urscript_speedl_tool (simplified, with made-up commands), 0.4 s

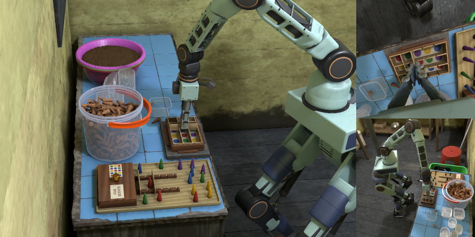R 51 1043 1581, -4 100 0, 14 0 -99, 2. Base. Camera 1109, 2 54 84, 100 -3 0

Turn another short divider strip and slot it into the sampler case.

speedl(in_tool([-0.003, 0.000, 0.023, 0.01, 0.08, 0.00]), a=5)
rq_move(255)
set_base([0.000, 0.000, 0.000])
